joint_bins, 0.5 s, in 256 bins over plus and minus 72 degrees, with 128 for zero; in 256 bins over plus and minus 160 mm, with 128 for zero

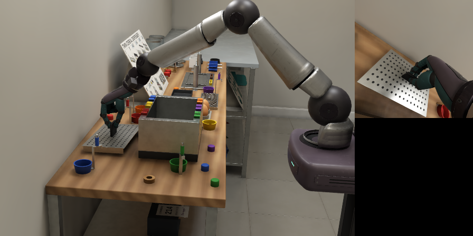R joints 13 49 -8 71 34 27 -40, 716 -161 65, 0 0 -100, 100 -4 0, 3, tips 15 38 125, 23 57 125, 6 56 126, -10 40 62, -21 40 56. Torso joints 583. Base. Camera 376 1267 593, 8 -94 -33, -99 -10 3

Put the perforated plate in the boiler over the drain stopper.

124 110 119 124 119 150 140 0 128 128 128 128 128 128 128 128 128 128 129 125 127 128 126 128 128 128 128
